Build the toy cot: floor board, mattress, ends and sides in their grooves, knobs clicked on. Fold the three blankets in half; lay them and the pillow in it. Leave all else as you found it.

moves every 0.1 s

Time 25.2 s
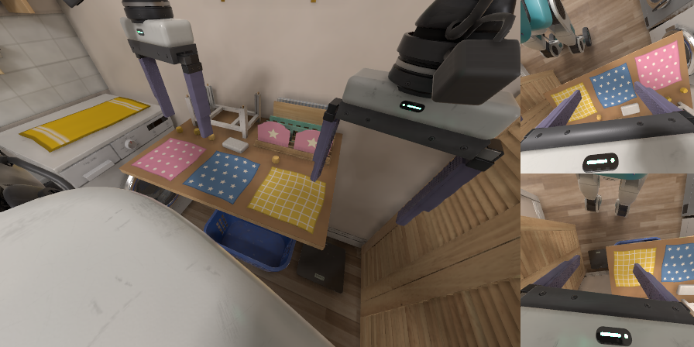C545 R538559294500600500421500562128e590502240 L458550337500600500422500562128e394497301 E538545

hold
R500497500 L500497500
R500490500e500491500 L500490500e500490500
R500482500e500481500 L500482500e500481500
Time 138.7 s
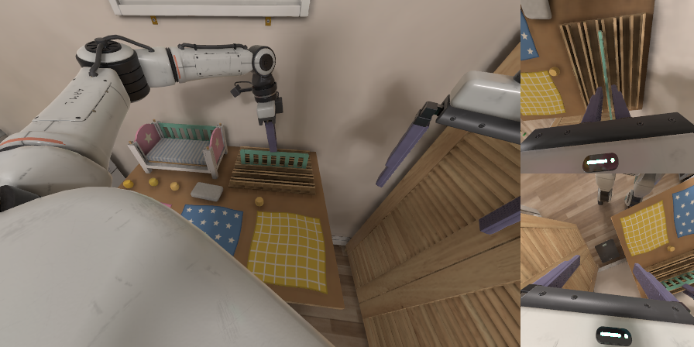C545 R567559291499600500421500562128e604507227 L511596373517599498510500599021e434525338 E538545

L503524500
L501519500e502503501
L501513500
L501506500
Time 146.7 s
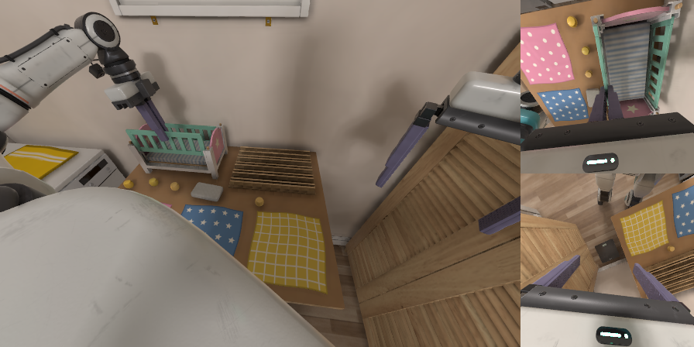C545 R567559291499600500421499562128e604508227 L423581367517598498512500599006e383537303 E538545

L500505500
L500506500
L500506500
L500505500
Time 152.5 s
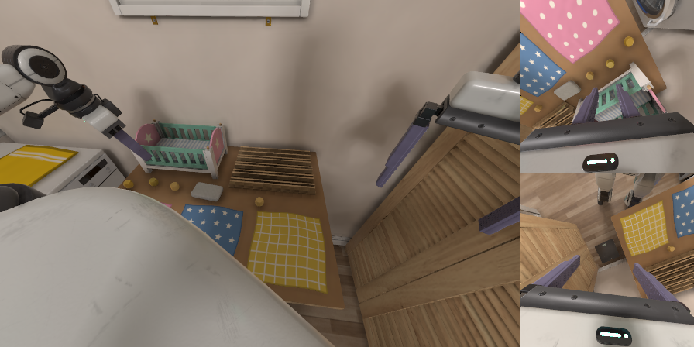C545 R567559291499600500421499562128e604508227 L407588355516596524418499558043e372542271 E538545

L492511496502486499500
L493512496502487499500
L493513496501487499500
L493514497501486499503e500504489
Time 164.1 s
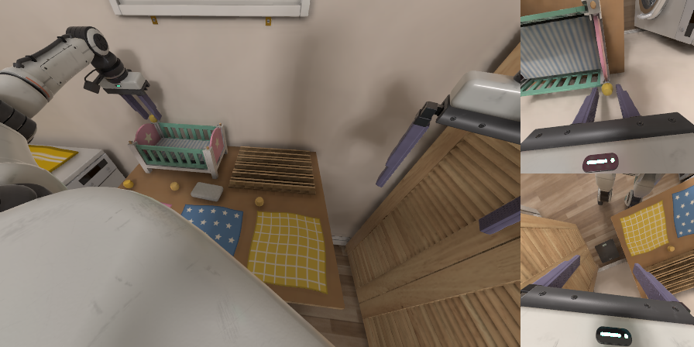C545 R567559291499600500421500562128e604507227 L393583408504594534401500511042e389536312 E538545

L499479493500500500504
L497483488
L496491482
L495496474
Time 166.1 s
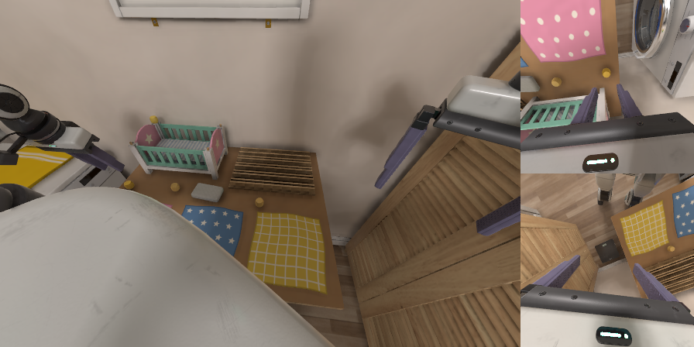C545 R567560291499600500421500562128e604508227 L380597351504594534401500511046e372547254 E538545

L499535497
L500535502e501511500
L500534506e501513505
L501529506
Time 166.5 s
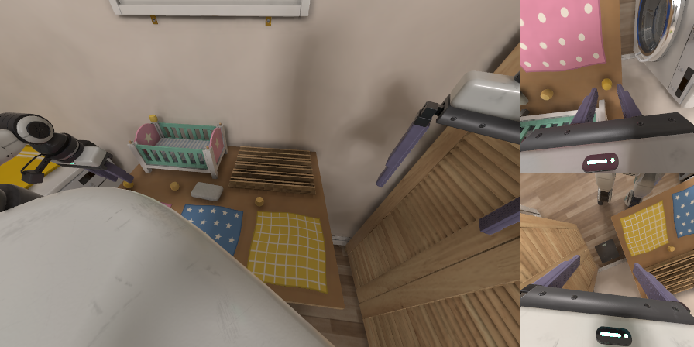C545 R567559291499600500421499562128e604508227 L380613352504594534401500511046e373550253 E538545

L501524504
L500518502
L500512502
L500506501
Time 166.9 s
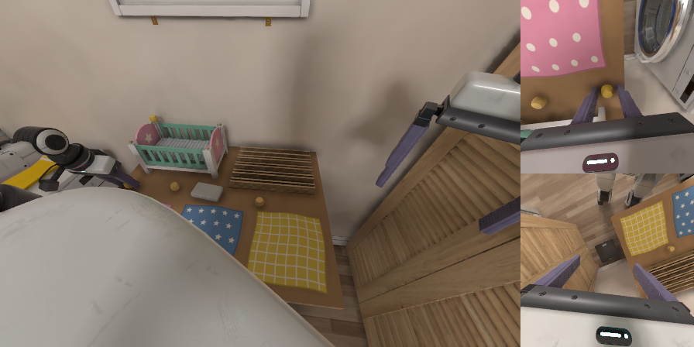C545 R567559291499600500421499562128e604507227 L380620353504594534401500511046e373552255 E538545

hold
hold
L500500499500500500460
L500500499500500500460
L500500500500500500460
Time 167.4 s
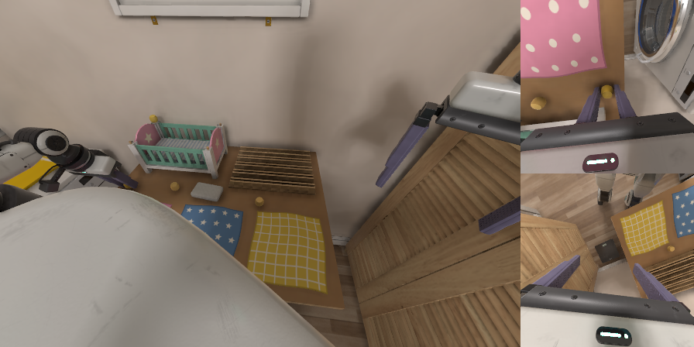C545 R567559291499600500421499562128e604508227 L380620353504594534401500511026e373552255 E538545

L500500500500500500467
hold
L500500500
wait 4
L500496500
L500491499
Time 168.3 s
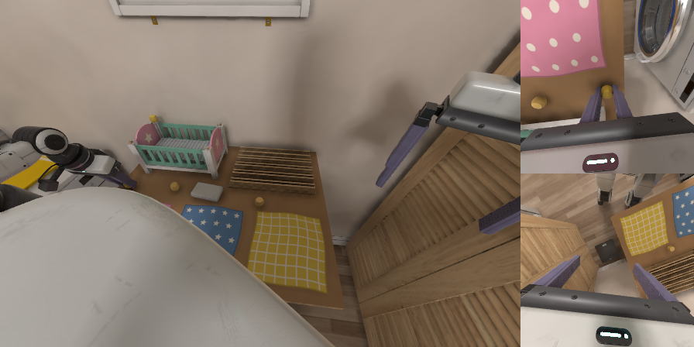C545 R567559291499600500421500562128e604508227 L380619353504594534401500511026e373552255 E538545

L500485499
L500480499
L500475499e499495500
L501471500e499496501
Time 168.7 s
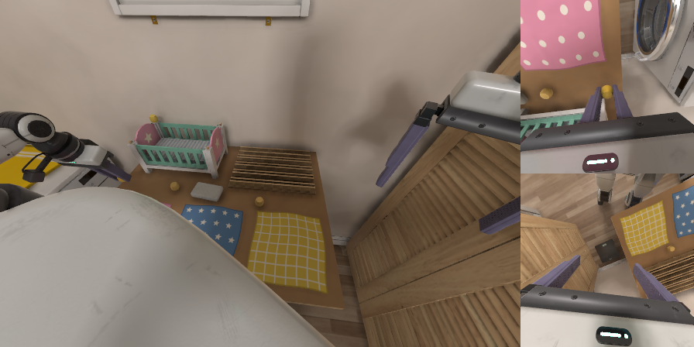C545 R567559291499600500421500562128e604507227 L380609352504594534401500511026e372549254 E538545

L501468501e499495504
L502467502
L502468504
L503469505
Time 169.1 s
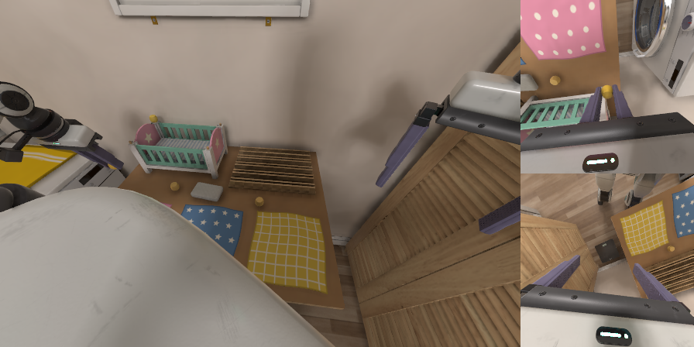C545 R567559291499600500421500562128e604507227 L381595353504594534401500511026e372546256 E538545

L504471506
L505474507
L507476513
L509478518e500495525
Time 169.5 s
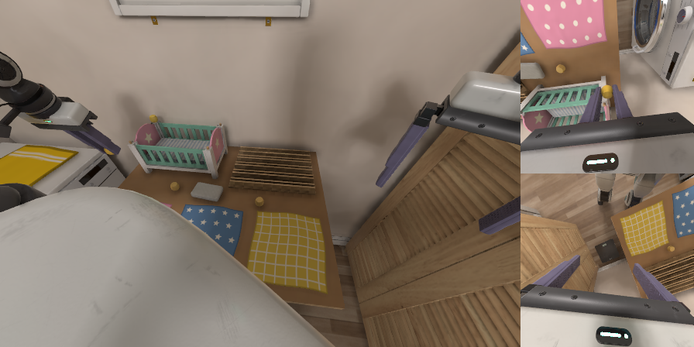C545 R567559291499600500421500562128e604508227 L384583358504594534401500511026e371542262 E538545

L512482523
L512487526
L509497523
L505506518
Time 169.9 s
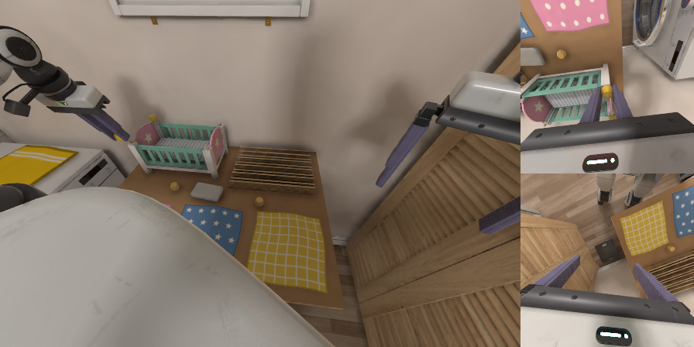C545 R567559291499600500421499562128e604507227 L388580368504594534401500511026e372540274 E538545

L503509513
L502508509
L501504505
hold
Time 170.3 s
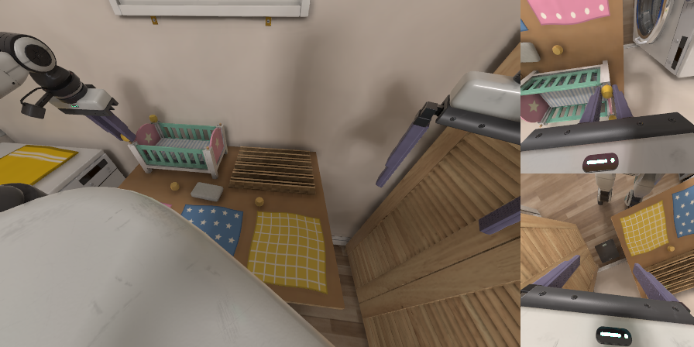C545 R567559291499600500421499562128e604507227 L389583371504594534401500511026e372539277 E538545

hold
L500500499
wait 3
L500500501
L500501502
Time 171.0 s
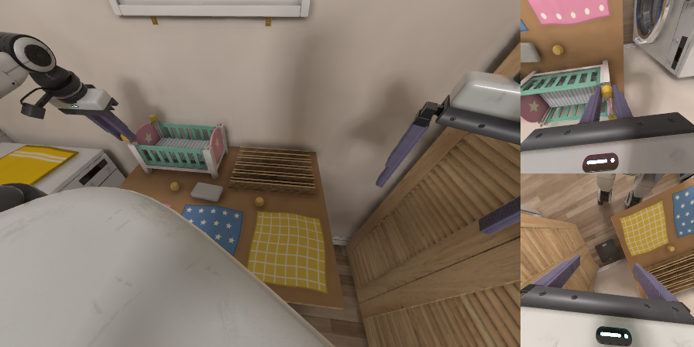C545 R567559291499600500421499562128e604508227 L389583371504594534401500511026e372539277 E538545

L500502502
L500503500
L500503500
L500503500
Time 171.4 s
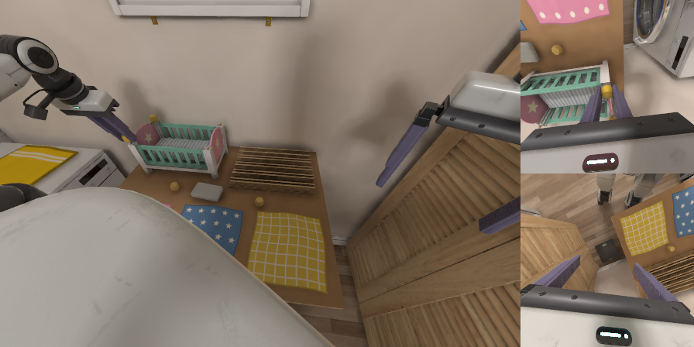C545 R567559291499600500421499562128e604507227 L389584372504594534401500511026e372539277 E538545

L500503500
L500503500
L500503500
L500504500
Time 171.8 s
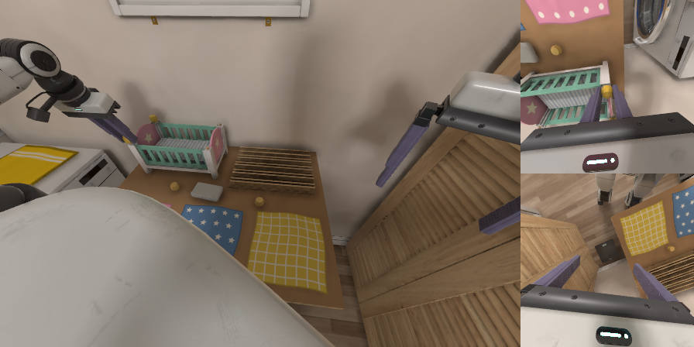C545 R567559291499600500421499562128e604508227 L389585372504594534401500511026e372539277 E538545

L500504500
L500503500
L500503500
L500503500
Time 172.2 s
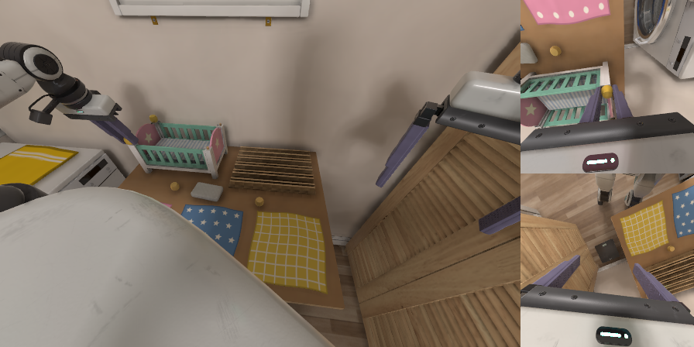C545 R567559291499600500421499562128e604508227 L389586372504594534401500511026e372539277 E538545

hold
L500504500
hold
L500501500500500500500
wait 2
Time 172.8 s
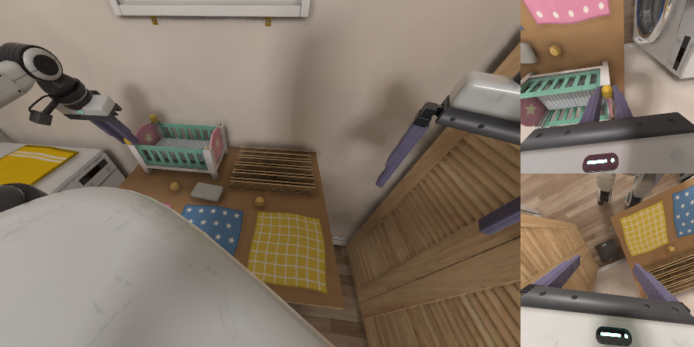C545 R567559291499600500421499562128e604508227 L389586372503594535401500511026e372540276 E538545

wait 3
L500502500499500500500
L500504500
L500505500
L500506500
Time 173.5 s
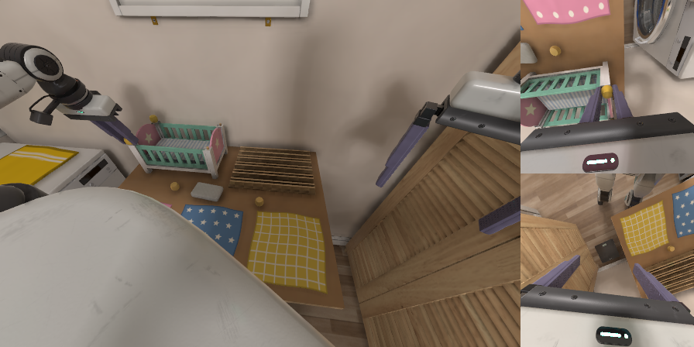C545 R567559291499600500421499562128e604508227 L389586372503594535401500511026e372539277 E538545

L500507500
L500508500
hold
hold
L499509500
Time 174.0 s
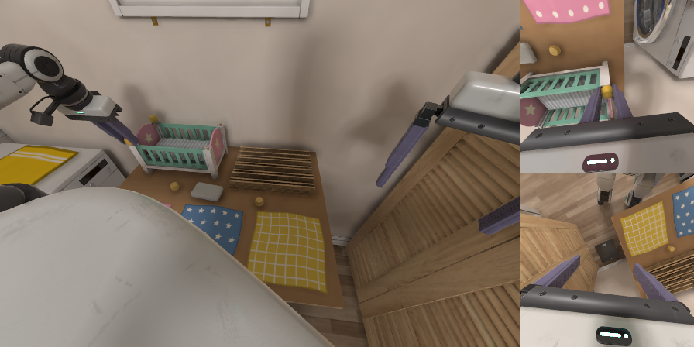C545 R567559291499600500421499562128e604508228 L389586372503594535401499511026e372539277 E538545

hold
L500510500
L500510500
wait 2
L500507500
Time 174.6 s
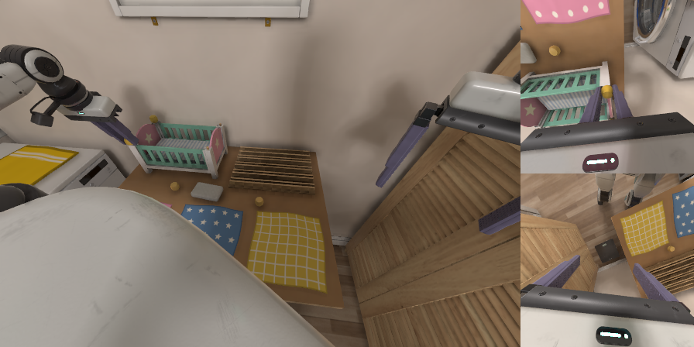C545 R567559291499600500421499562128e604508228 L389587372503593535401499511026e372539277 E538545

L500504500
L500502500
L500500500
L500499500
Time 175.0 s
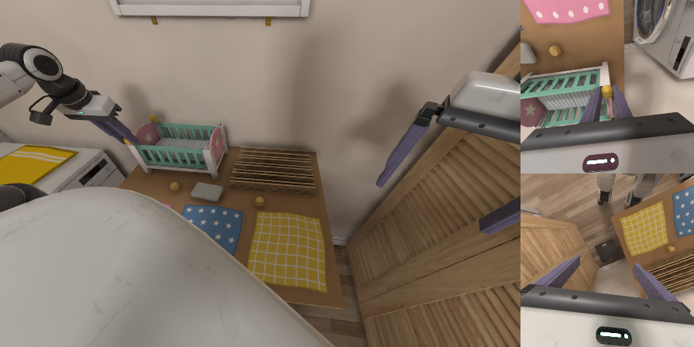C545 R567559291499600500421499562128e604507227 L389586372503594534401500511026e372539276 E538545

hold
hold
L500499500500500500516
hold
hold
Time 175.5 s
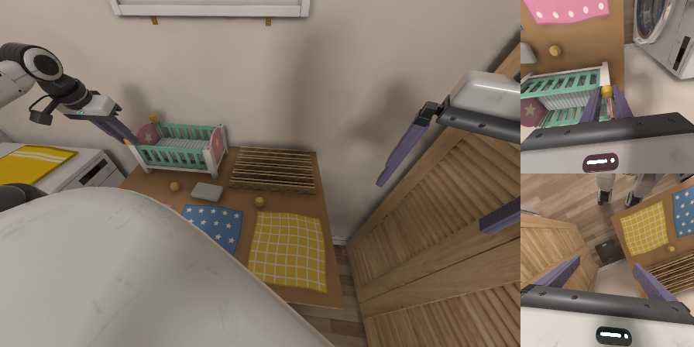C545 R567559291499600500421500562128e604507227 L389586372503594534401500511027e372539276 E538545

hold
hold
hold
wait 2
L500494499
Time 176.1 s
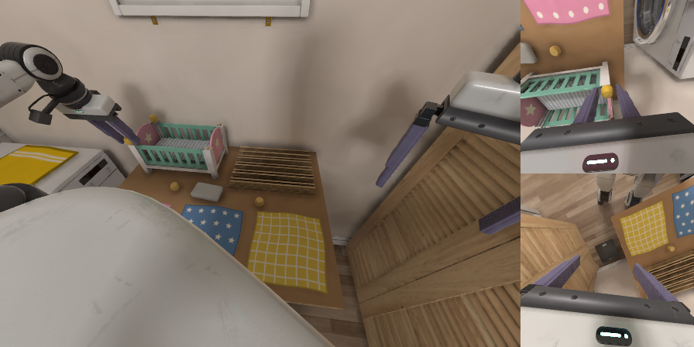C545 R567559291499600500421499562128e604508227 L389586372503594534401500511042e372539277 E538545

L500488498500500500504
L500482496
L500479493
L504487488
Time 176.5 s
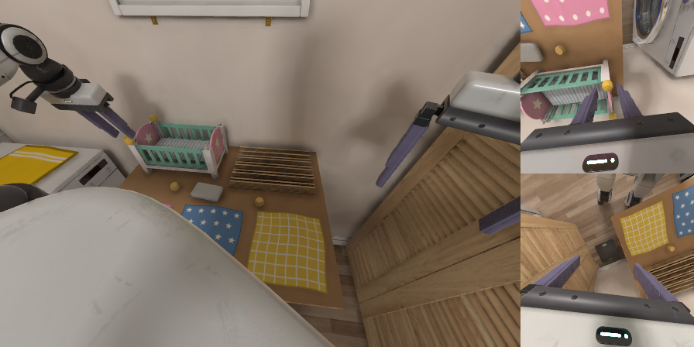C545 R567559291499600500421500562128e604508227 L389578369503594535401500511046e372538276 E538545

L509497484
L519504480e498504486
L528507477e499506487
L531510477
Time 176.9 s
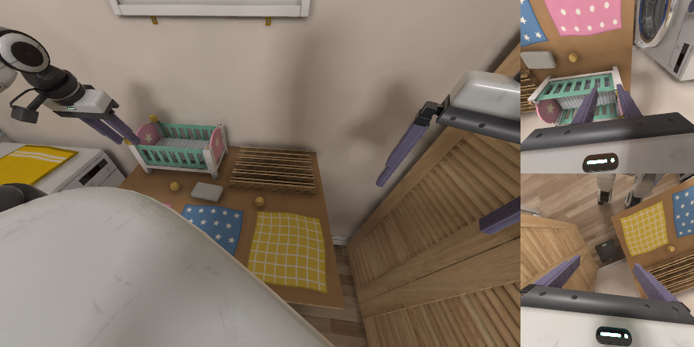C545 R567559291499600500421499562128e604508227 L399580360503594535401499511046e371540270 E538545

L530512479
L529515481499501499500
L529517484
L528521485e500503497
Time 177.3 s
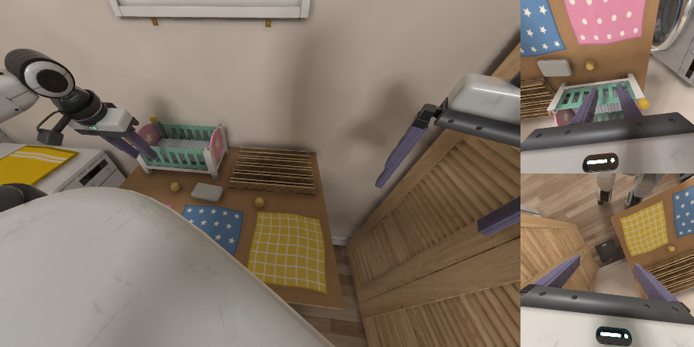C545 R567559291499600500421500562128e604508227 L411587352503594534401499511046e371540266 E538545

L527525486e500503498
L525527488e501502502
L521528491e501500503
L514529494e500499501
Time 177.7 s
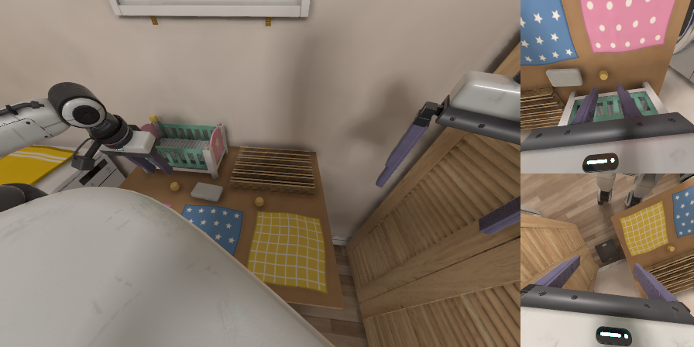C545 R567559291499600500421499562128e604508227 L421599348504594534401500511046e371541267 E538545

L507530498e501501502
L503532502
L502532507
L501530506
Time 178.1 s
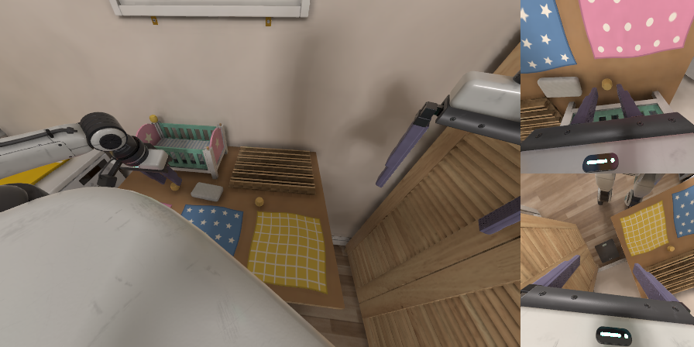C545 R567559291499600500421499562128e604508227 L423612349504594534401500512046e371541269 E538545

L500525504
L500518502
L500512501
L500506500
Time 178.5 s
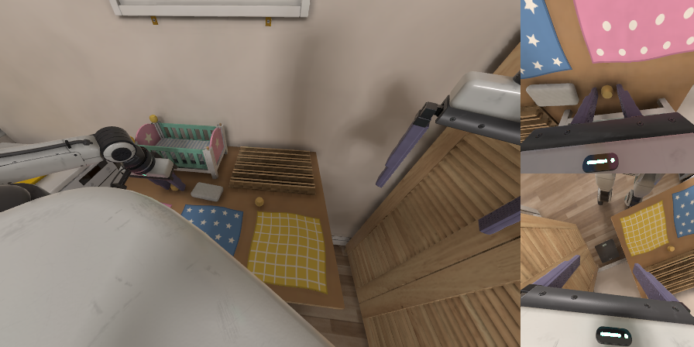C545 R567559291499600500421499562128e604508227 L423620350504594534401500512046e372540272 E538545

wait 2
L500501500500500500460
L500501500500500500460
L500501500499500500460
Le500504500
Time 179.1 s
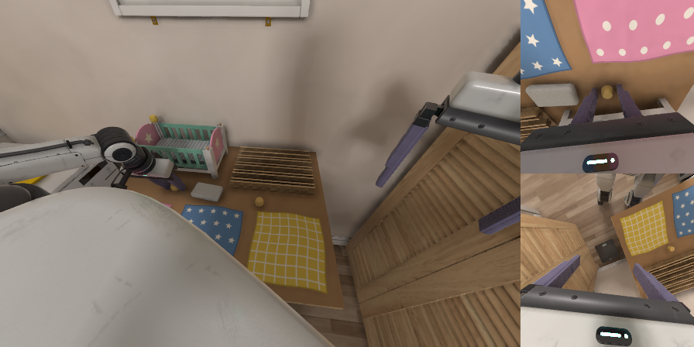C545 R567559291499600500421499562128e604508227 L423620350504594534401500512046e372540272 E538545

hold
L501500500501500499472
hold
L500501500500500500500
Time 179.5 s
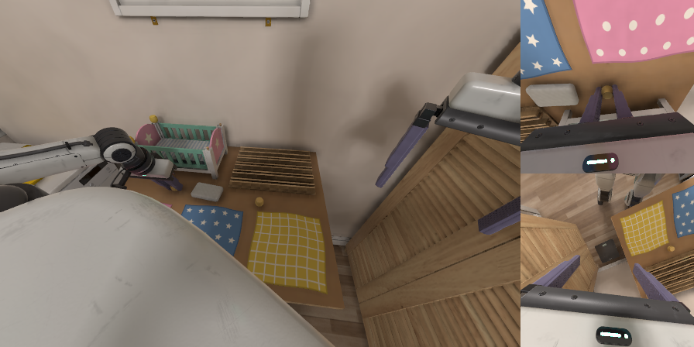C545 R567559291499600500421499562128e604508227 L423621350504594534401500512026e372541271 E538545

hold
hold
L500497500
L500492499
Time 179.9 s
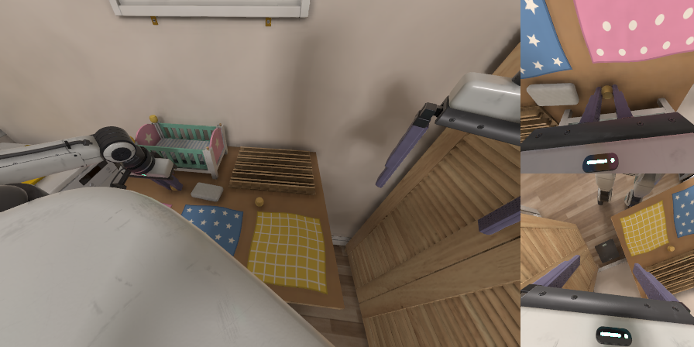C545 R567559291499600500421500562128e604508227 L423620350504594534401500512026e372541272 E538545

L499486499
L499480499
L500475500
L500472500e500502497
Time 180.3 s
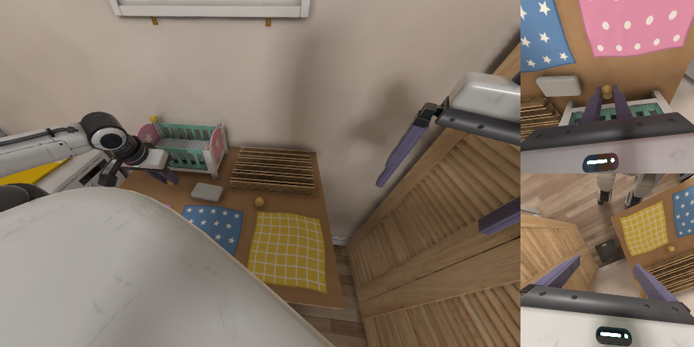C545 R567559291499600500421499562128e604508227 L423610349504594534401500512026e371540270 E538545

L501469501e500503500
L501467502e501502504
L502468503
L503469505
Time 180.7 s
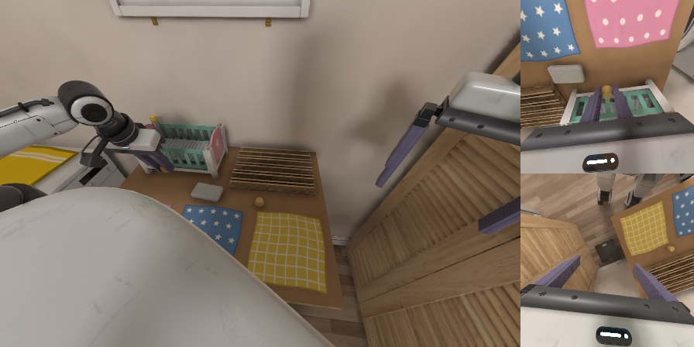C545 R567559291499600500421499562128e604508227 L423596350504594534401500512027e372541270 E538545

L503471506
L503474507
L505478509
L507482511
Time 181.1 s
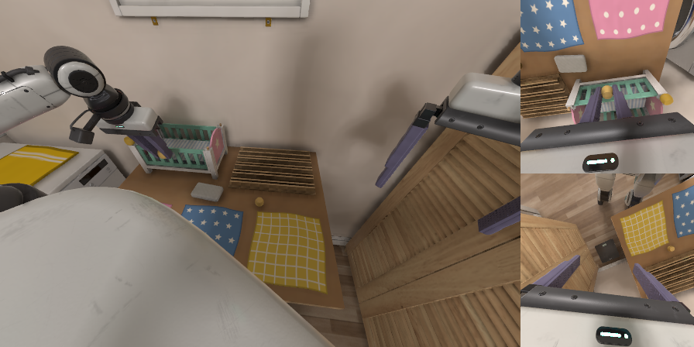C545 R567559291499600500421500562128e604508227 L425585354504594534401500511026e372540277 E538545

L509484517
L513485522e509499532
L515487526
L517489527
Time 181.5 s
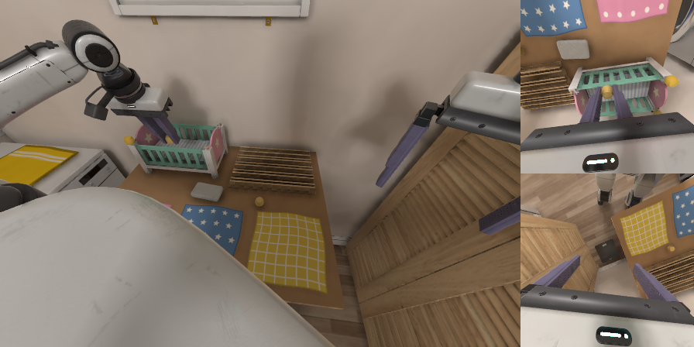C545 R567559291499600500421500562128e604508227 L431578364504594533401500511026e376538290 E538545

L517493527
L517496526
L518498525
L518499525
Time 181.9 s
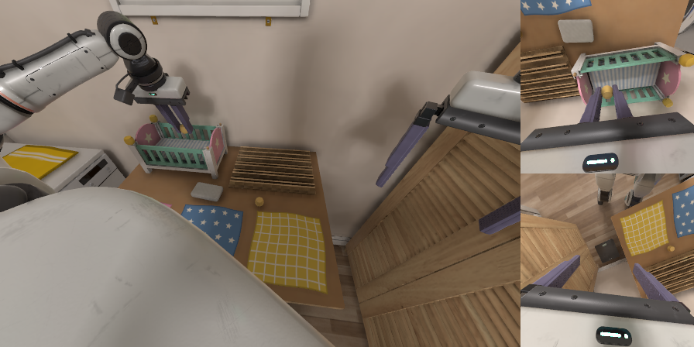C545 R567559291499600500421500562128e604507227 L438577374504594533401500511026e382536303 E538545

L519500525
L519500524
L520500524
L520500524
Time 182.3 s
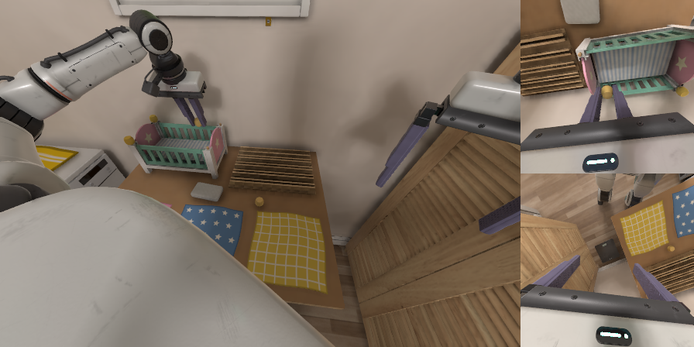C545 R567559291499600500421500562128e604507227 L448577386504594533401500511026e390535314 E538545

L519500523
L519500522
L518501521
L516503520
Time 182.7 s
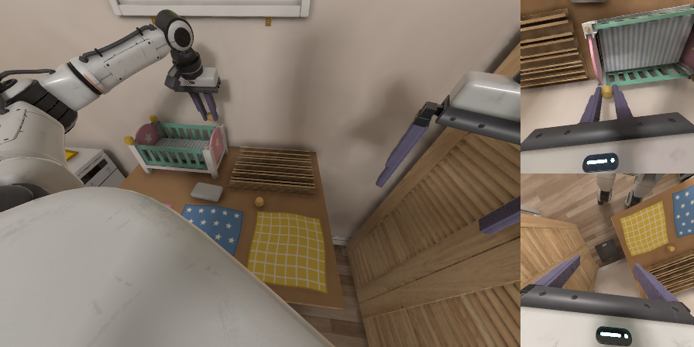C545 R567559291499600500421500562128e604507227 L455577396504594533401500511026e400535323 E538545

L514508516
L511512512e510499507
L507512509e506499503
L505508506e504500503
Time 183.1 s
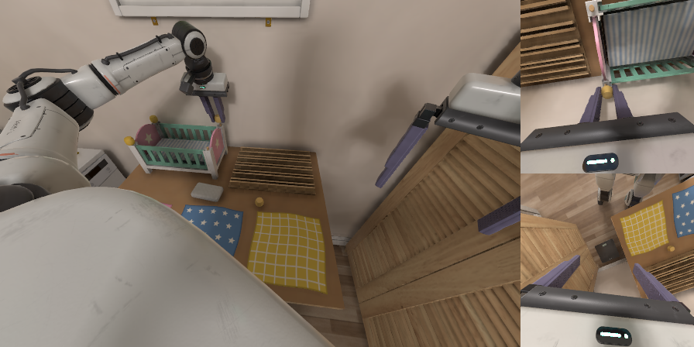C545 R567559291499600500421500562128e604507227 L460582401504594534401500511026e405535326 E538545

L502504503e502501501
L501501501
hold
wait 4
L500501499
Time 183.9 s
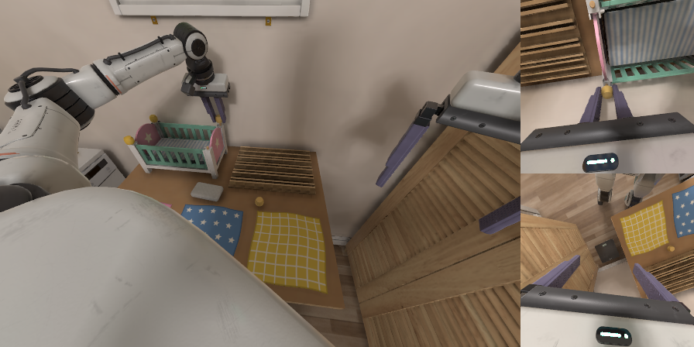C545 R567559291499600500421499562128e604507227 L460583401504594534401500511026e405535327 E538545

L501503499
L500504500
L500503501
L500503500
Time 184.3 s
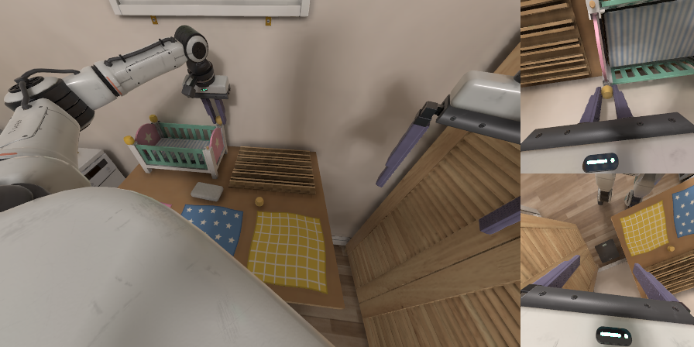C545 R567559291499600500421499562128e604507227 L460584401504594534401500511026e405536326 E538545

L500504500
L500504500
L500504500
L500504500
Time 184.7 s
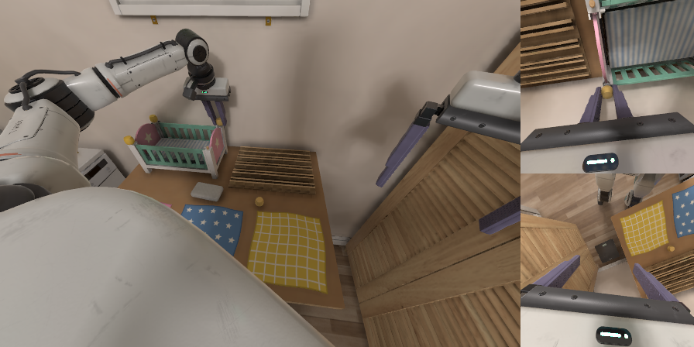C545 R567559291499600500421499562128e604507227 L460585401504594534401500511026e405536326 E538545

L500504500
hold
hold
L500503500
L500504500
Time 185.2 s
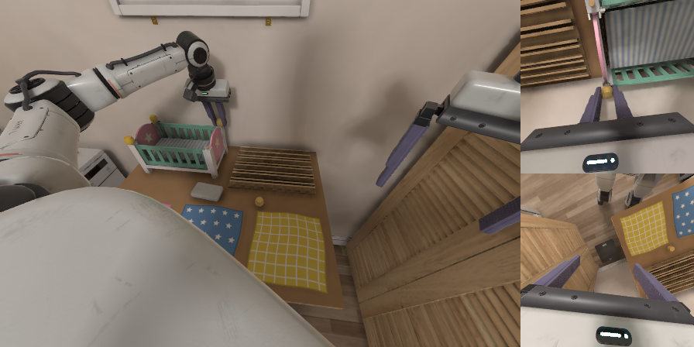C545 R567559291499600500421499562128e604507227 L460586401504594534401500511026e405536326 E538545

L500506500
L500508500
L500509500
L500510500
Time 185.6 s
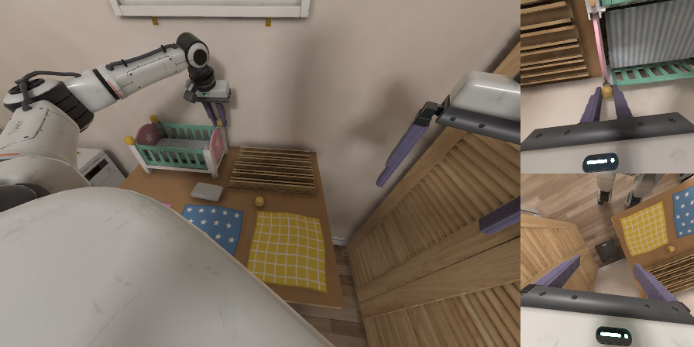C545 R567559291499600500421499562128e604508228 L460587401504593535401500511026e404536327 E538545

hold
hold
L500507499
L500504499
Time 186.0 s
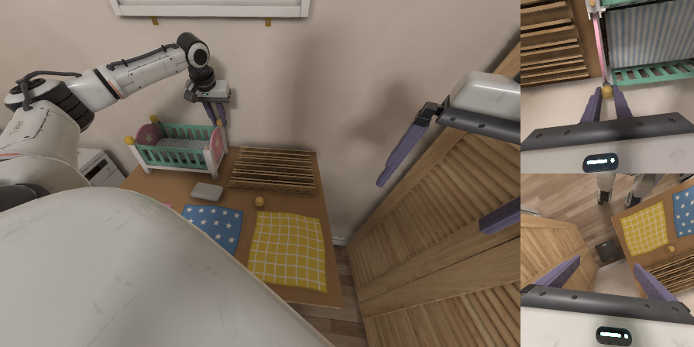C545 R567559291499600500421499562128e604508227 L460587401504594535401500511026e405536327 E538545

L500502499
L500500499
L500499499
hold
L500499500
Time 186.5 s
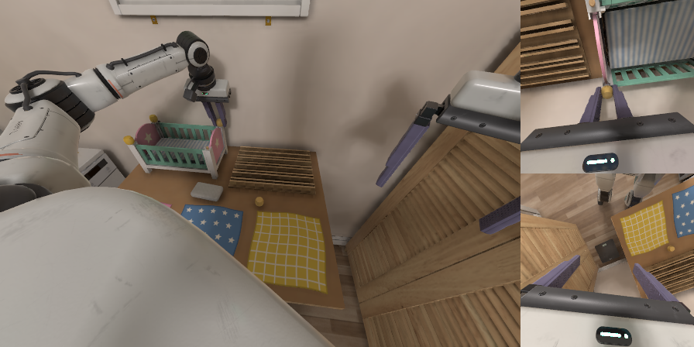C545 R567559291499600500421499562128e604507227 L460587401504594534401500511026e405536326 E538545

hold
hold
L500499500500500500516
hold
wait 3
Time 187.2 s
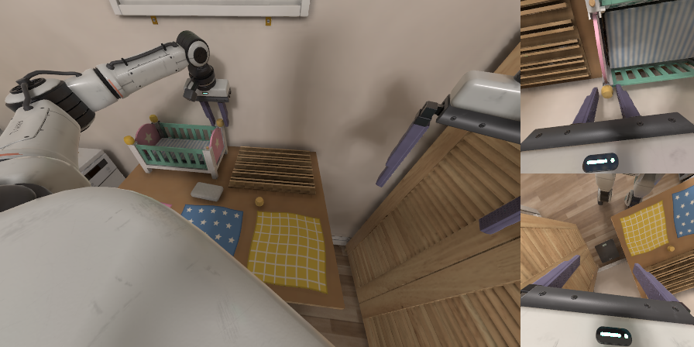C545 R567559291499600500421499562128e604507227 L460586401504594534401500511042e405536326 E538545

hold
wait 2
L500495499
L499488498500500500504
L500481496
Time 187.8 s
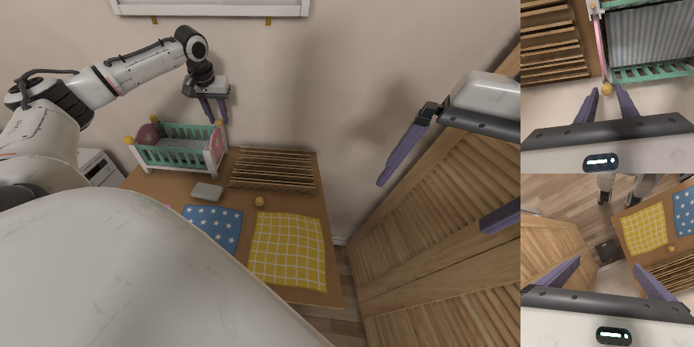C545 R567559291499600500421499562128e604507227 L460583400504594534401500511042e405536326 E538545

L500478494
L503484490
L507493486
L515498482
